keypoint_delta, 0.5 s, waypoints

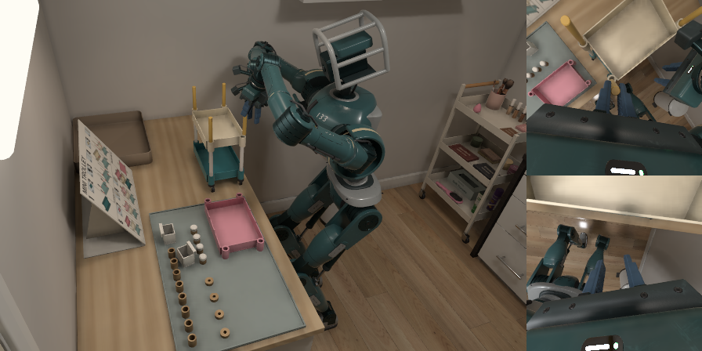R 14 826 1430, -1 100 0, -65 0 76, 34. L -14 708 1270, -30 94 18, 50 -1 87, 13. Base. Camera 1049, 4 61 79, 100 -7 0

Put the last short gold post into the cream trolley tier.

R500500500 L495511503493500490506500512 B500500500
